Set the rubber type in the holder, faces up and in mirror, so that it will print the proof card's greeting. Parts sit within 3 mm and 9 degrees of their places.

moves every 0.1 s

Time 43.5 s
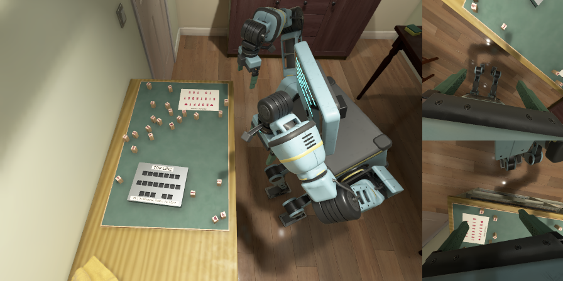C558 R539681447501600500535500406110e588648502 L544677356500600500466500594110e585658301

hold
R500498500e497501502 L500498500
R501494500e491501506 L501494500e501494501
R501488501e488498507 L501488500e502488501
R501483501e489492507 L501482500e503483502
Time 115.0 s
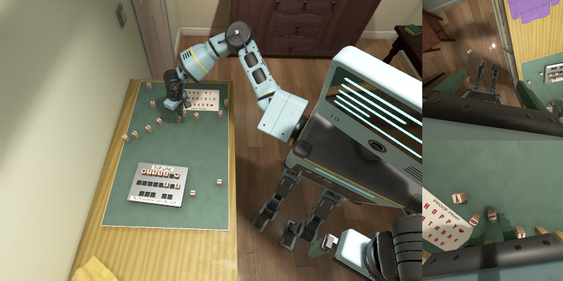C558 R463724431500600499447500415031e528631444 L564630260500600500416500554110e632611250

hold
hold
R500504500
R500508499e499505501
R500510499e498506501
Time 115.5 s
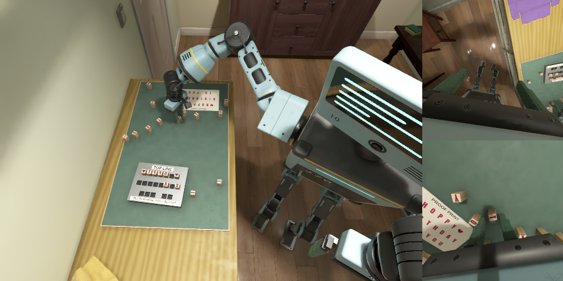C558 R463725431500600500448500415031e528632444 L564630260500600500416500554110e632611250

R500511500e497505501
R500509500
R500507500
hold
hold
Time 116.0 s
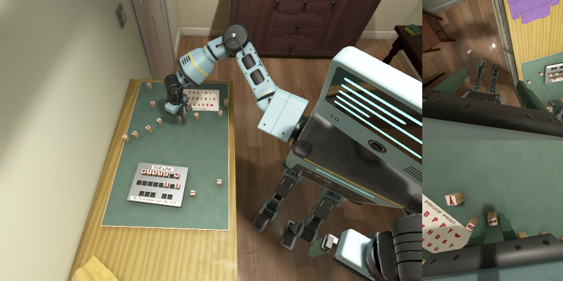C558 R463730431500600500448500415031e526633445 L564630260500600500416500554110e632611250

R500500500500500501469
hold
R500500500500500500500
hold
hold
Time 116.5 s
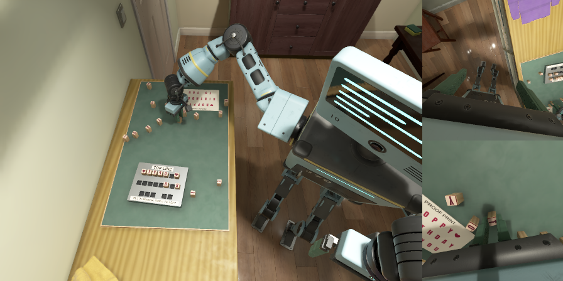C558 R463730431500600500448500415017e527633445 L564630260500600500416500554110e632611250

hold
R500494500
R500487499500501500500
R500479495500504500500
R499474489500510500500
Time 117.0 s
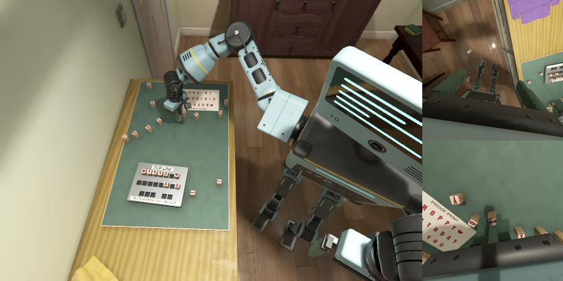C558 R463725430500600500446500416017e528631444 L564630260500600500416500554110e632611250

R497473478500521499500
R496476466500531499500
R494484457500538499500
R493491453499542500500e481487481
R493496451499544500500e479490480
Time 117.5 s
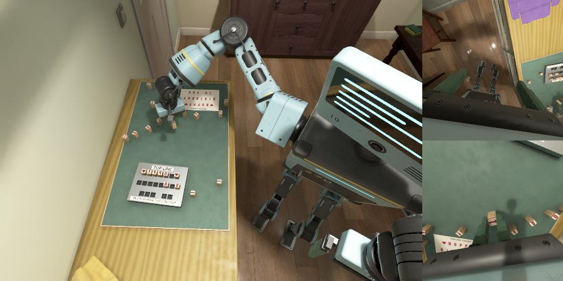C558 R459714408500600500405500469017e522621436 L564630260500600500416500554110e632611250

R493499451499545500500
R493500451499545499500
R493500451499545500500
R494500451500545500500
R494500450500546500500
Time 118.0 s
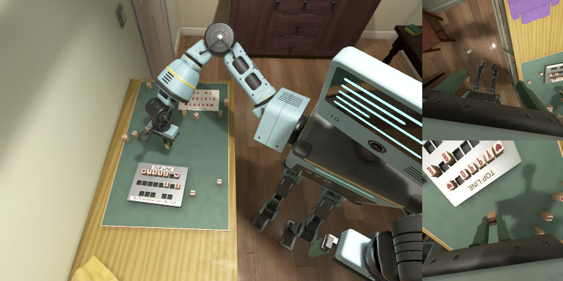C558 R456714384500600501410500544017e509616421 L564630260500600500416500554110e632611250

R493500449499548500500
R492501448499549500500
R492502448499548500500
R493505450499546499500
R494507456499540500500
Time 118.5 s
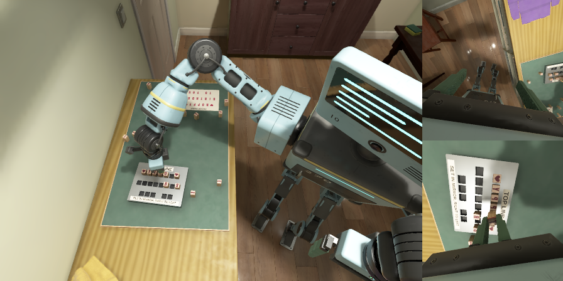C558 R451716353500600500486500599017e496614399 L564630260500600500416500554110e632611250

R496508467500530500500
R497507479500520500500
R498504490499510500500
R499502496499504500500
hold
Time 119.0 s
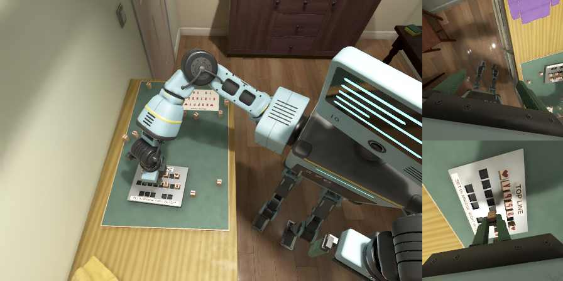C558 R450719345500600500512500599017e493615387 L564630260500600500416500554110e632611250

hold
hold
R500503501
R499507501
R499512500
R500516500
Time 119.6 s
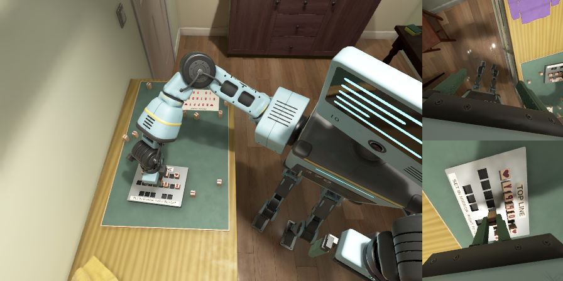C558 R450723345500600500512500599017e491616387 L564630260500600500416500554110e632611250

R500517500
R500515500
R500511500
R500509500
hold
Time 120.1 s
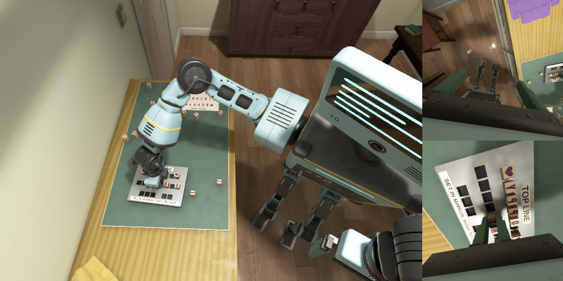C558 R450729345500600500512500599017e489620385 L564630260500600500416500554110e632611250

hold
hold
R500503500500500500514
hold
hold
hold
